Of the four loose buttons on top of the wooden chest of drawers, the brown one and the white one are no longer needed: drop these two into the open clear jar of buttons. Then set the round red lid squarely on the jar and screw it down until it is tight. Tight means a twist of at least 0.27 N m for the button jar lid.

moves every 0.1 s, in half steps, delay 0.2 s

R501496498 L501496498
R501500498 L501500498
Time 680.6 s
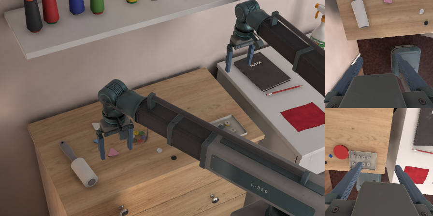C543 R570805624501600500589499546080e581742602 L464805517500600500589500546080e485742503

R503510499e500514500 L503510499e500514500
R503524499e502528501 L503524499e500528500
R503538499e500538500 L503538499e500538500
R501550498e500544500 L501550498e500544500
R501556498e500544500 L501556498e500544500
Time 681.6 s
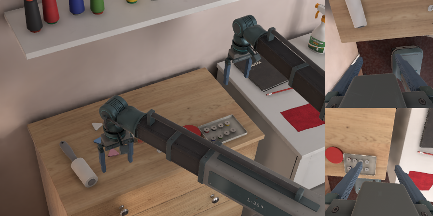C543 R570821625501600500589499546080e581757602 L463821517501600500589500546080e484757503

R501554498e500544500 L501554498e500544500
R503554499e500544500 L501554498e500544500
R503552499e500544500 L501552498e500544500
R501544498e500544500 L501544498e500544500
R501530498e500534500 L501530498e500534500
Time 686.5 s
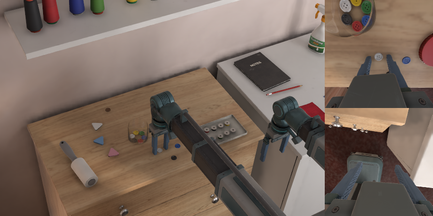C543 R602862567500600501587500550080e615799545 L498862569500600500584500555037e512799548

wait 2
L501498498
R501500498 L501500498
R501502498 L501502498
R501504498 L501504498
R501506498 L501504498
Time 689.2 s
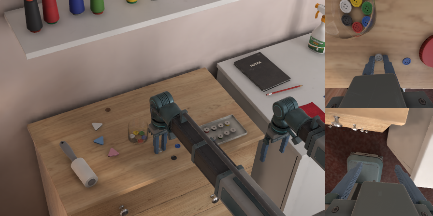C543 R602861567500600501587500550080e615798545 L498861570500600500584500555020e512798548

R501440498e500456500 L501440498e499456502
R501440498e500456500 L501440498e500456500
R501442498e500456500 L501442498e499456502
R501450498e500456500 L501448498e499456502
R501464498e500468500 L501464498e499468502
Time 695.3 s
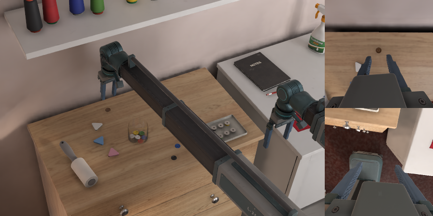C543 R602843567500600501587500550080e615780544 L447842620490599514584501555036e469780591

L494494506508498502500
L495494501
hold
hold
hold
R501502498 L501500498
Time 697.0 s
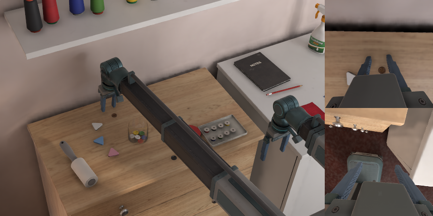C543 R602862567500600501587500550080e615799544 L446860621489598517583499556036e469799590

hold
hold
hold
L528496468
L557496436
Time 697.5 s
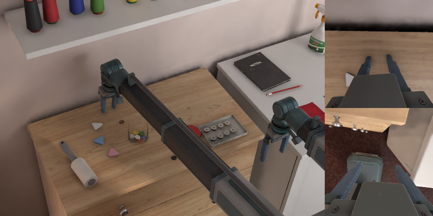C543 R602861567500600501587500550080e615799544 L446860621489598517583499556036e469799590

L569494422
L561496432
L539496458
hold
hold
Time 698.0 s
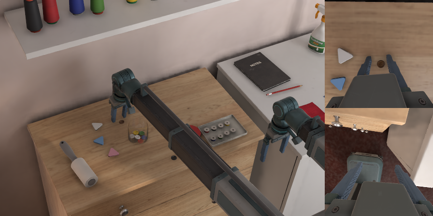C543 R602861567500600501587500550080e615799544 L460860605489598517583500556036e483799573

hold
L501496498
hold
R501500498 L501498498
R500502500 L501502498
R500504500 L501504498
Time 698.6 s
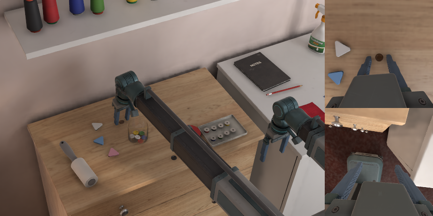C543 R602861567500600501587500550080e615799544 L460860605489598517583499556036e482799574

R501506498 L501504498
R501506498 L501504498
R501498498 L501496498
hold
R500496500
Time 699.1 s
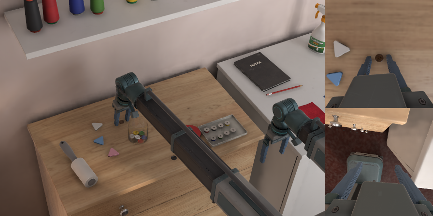C543 R603863567500600501587500550080e615800545 L460862605488598517583500556036e482800574

hold
hold
L501496498500500500464
hold
hold
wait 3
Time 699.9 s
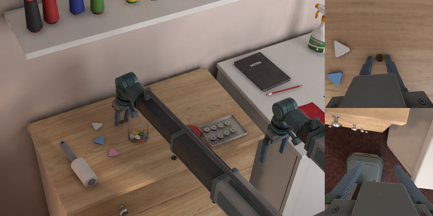C543 R602863567500600501587500550080e615800545 L460862605489598517583500556021e482800573

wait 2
R501496498
R501486498e500490500 L500486500e499490502
R501470498e500472500 L500470500e499472502
R501454498e500460500 L501452498e501460498
R501444498e500456500 L502442497e503456495
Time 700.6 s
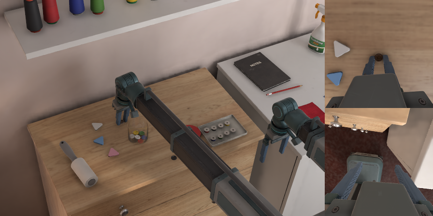C543 R602862567500600501587500550080e615799545 L460861605489598517583500556020e482799574

R501440498e500456500 L501438498e503456495
R501442498e500456500 L501440498e501456498
R501442498e500456500 L501442498e500456500
R501446498e499456502 L501446498e499456502
R501456498e499460502 L501456498e496460507
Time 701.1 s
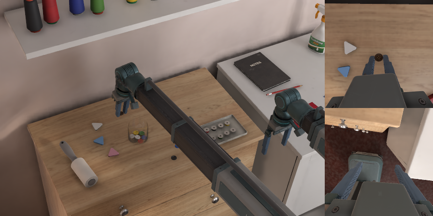C543 R602849567500600501587500550080e615785544 L460848605488598518583500556020e483785573

Le497478505
hold
L502498501
hold
R501496498
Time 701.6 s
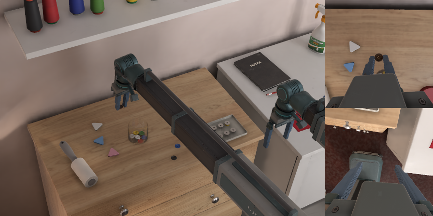C543 R602842567500600501587500550080e615780544 L460841605489598517583500556020e483780574

L502496497
L511498486497500498500
L524500472493500496500
L537500457490500494500
L549502445487500490500
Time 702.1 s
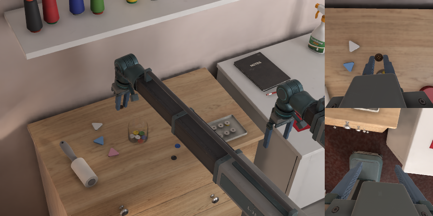C543 R602842567500600501587500550080e615779544 L461841604490598516583500556020e483779573

L553500438486500489500
L552500440485502491500
L543498451488502493500
L531498463491500495500
L518498478495500497500
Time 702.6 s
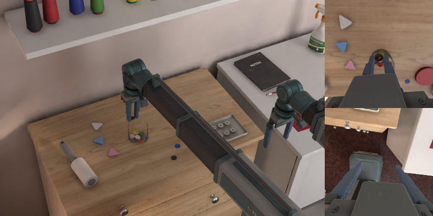C543 R602842567500600501587500550080e615779544 L473842590497600504583500555020e490779566

hold
hold
hold
L501496498500500500517
hold
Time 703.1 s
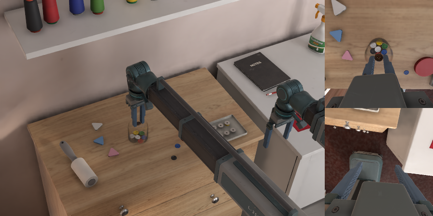C543 R602842567500600501587500550080e615779545 L477842585500600500584500555020e493779564

hold
hold
hold
hold
hold
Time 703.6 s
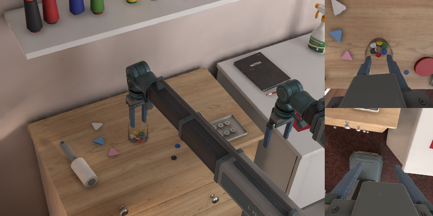C543 R602842567500600501587500550080e615779544 L477842585500600500584500555037e493779564

hold
L522496499500512500540
L548496498500528500540
L578496498500544500540
L600496496500556500540
L607496496500562500500
L605496495500562500500
